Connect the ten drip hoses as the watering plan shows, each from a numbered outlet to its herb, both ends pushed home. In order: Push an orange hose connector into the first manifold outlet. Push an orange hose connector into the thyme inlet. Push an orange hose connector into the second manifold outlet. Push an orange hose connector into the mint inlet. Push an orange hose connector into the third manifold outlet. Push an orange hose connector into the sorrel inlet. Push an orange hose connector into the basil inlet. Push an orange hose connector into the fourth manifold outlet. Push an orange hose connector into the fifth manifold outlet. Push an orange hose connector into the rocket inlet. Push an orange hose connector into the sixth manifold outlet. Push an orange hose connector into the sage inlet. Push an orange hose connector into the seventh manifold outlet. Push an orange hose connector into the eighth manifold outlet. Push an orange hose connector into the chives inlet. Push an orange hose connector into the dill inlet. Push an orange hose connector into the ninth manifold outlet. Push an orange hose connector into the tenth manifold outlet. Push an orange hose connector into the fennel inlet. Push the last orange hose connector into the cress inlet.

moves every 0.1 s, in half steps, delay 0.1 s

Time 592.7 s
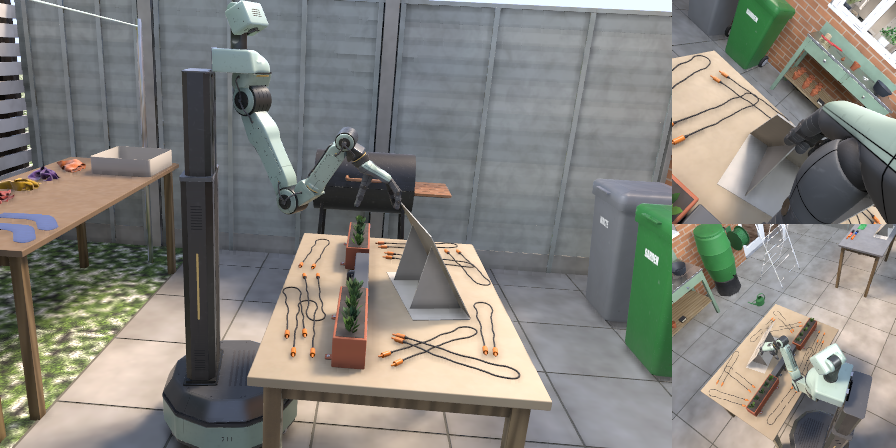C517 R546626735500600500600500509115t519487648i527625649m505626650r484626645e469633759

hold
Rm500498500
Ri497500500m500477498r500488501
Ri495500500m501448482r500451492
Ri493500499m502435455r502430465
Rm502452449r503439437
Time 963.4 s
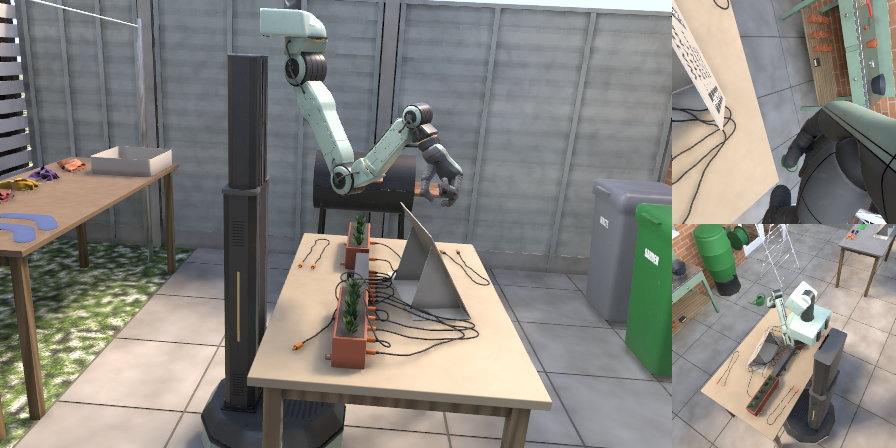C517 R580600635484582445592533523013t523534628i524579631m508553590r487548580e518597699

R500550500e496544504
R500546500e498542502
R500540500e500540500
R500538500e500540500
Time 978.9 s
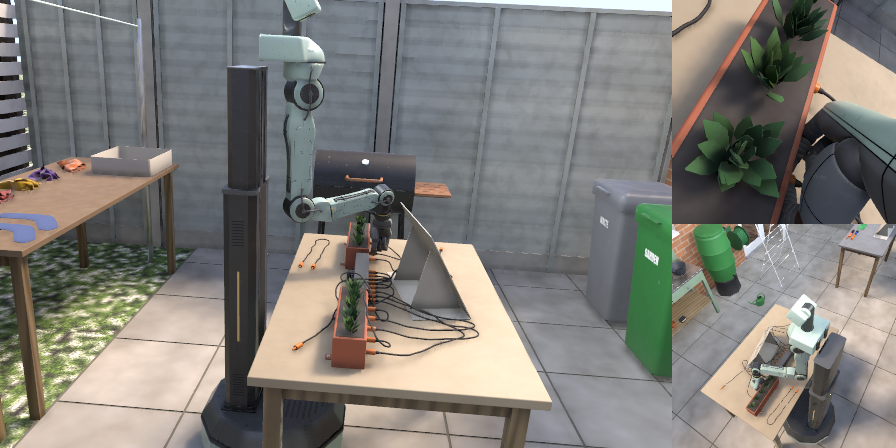C517 R550692775486591461526542587002t518540628i524569632m508554576r487552568e476635738

R506488505t500496499i499505499m500500501r500500501
R505476510t502491501i499510499m500499506r500498505
R506462518t503494501m500500507r500497508
R512454523502504500500t503498501i499504500m500500507r500497508
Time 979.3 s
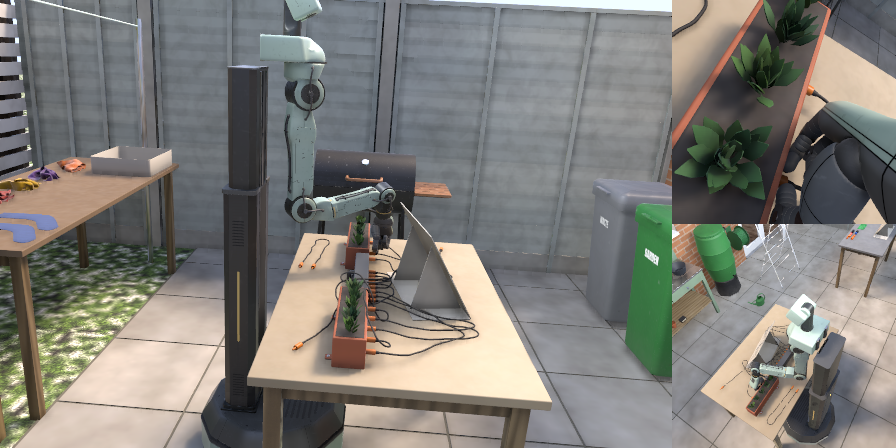C517 R552689776486591461526541587009t518536627i524574631m508553577r487551569e477635739

R534456523506520498500t502502501m500500507r500499506
R556464521510536497500i500499500m500499506r500500504
R579480527512550495500m500499505r500500503
R597494534513558491500m500500502
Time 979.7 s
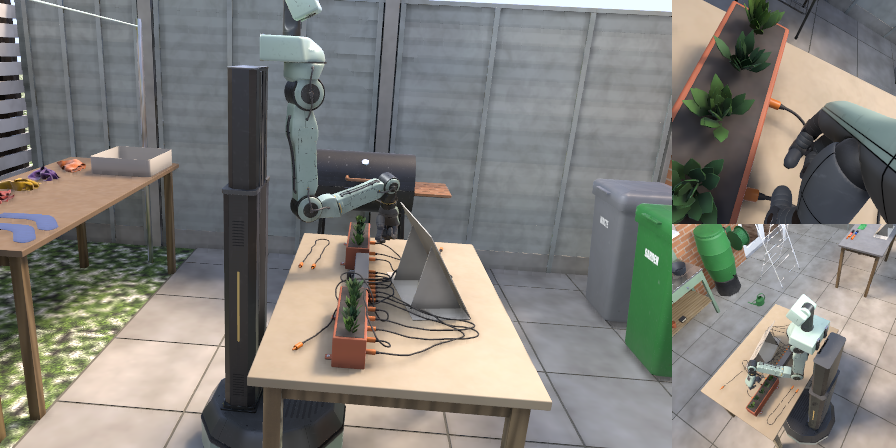C517 R559680781483593467539537584012t522534629i523578631m508553587r487549578e484635741

R606506539513562487500m500500501
R604512539511562485500
R602516540511560483500
R602518540508558481500
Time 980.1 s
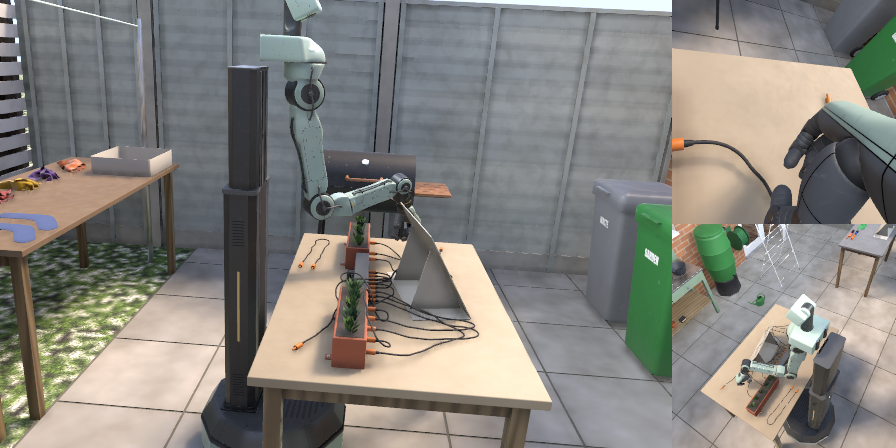C517 R581681790478596484575527560011t522535629i523578630m508552589r487549580e495633746

R602518540506558481500
R602518542504558480500
R596516542502556480500
R592512540500552482500
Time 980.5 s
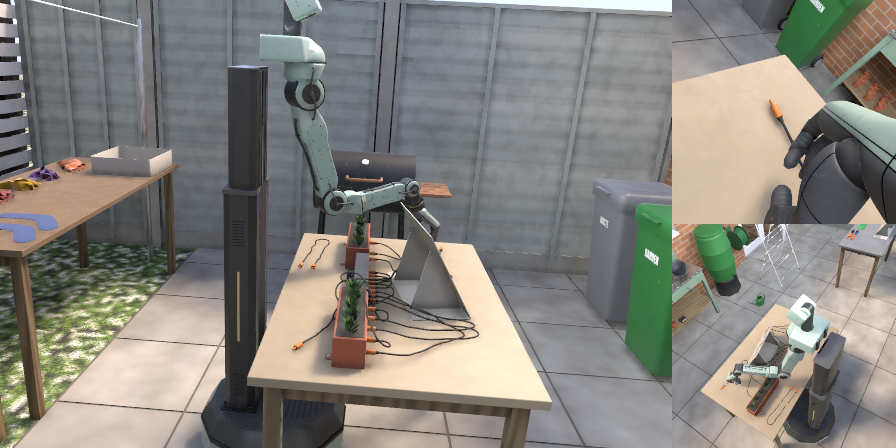C517 R604685799486599497597514522011t522535629i523578630m508552589r487549580e506630753

R581510535501546484500
R569508530499542484500
R546508520497532486500
R525508512497522490500
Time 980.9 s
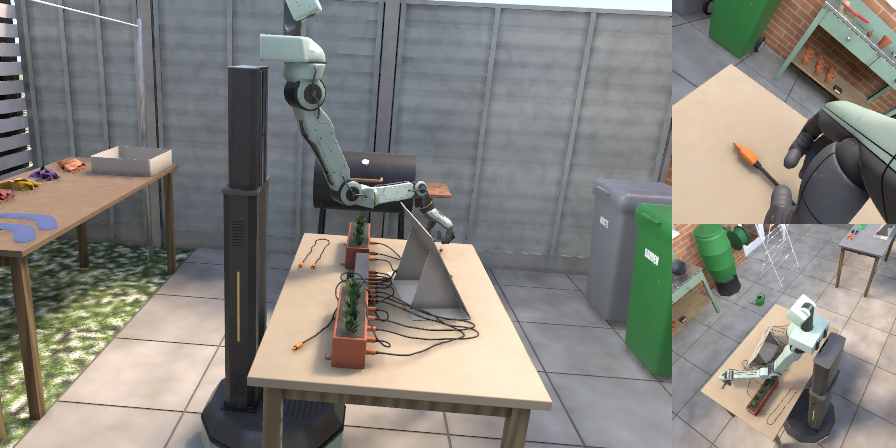C517 R623687807496600501599504485011t522535629i523578630m508552589r487549580e520622763

R508506505499512494500
hold
R500500500
hold
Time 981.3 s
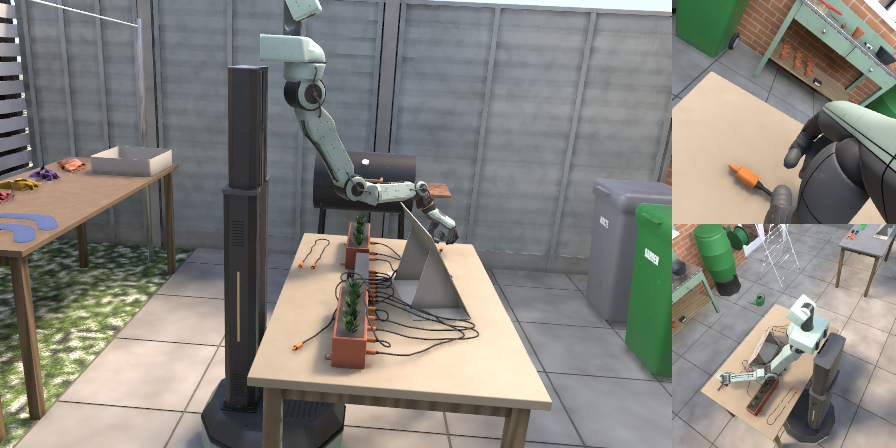C517 R626688808500600500597500475011t522535629i523578630m508552589r487549580e523620767

R500502502
R501512508
R504522520500502500500
R506526526
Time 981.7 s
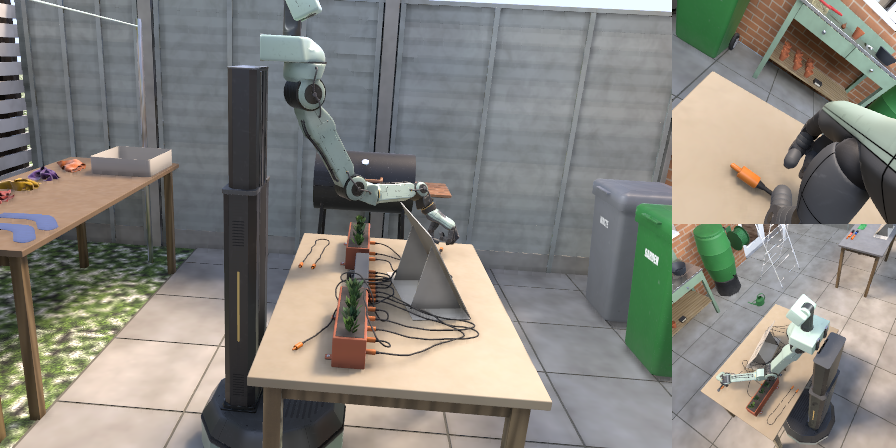C517 R626690809500600500597500475011t522535629i523578630m508552589r487549580e523619767

R506528526498502500500
R504526520
R501524510
R500520502
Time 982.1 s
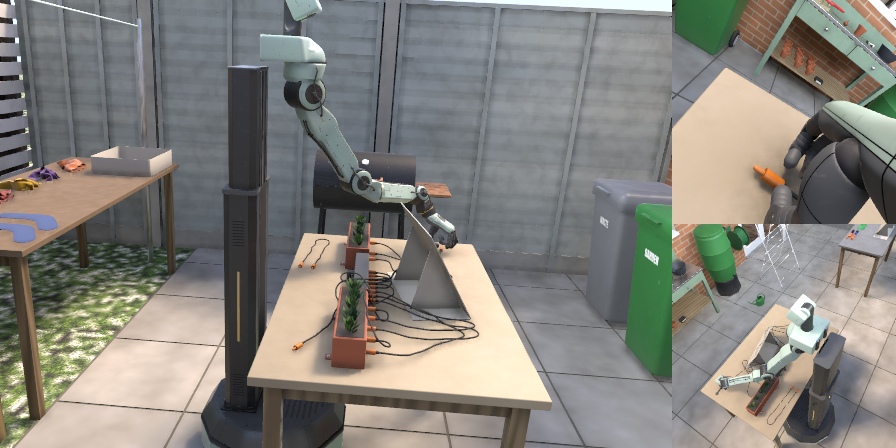C517 R628696814500600499596500473011t522535629i523578630m508552589r487549580e528615773

R500514500502500500500
R500508498
hold
hold
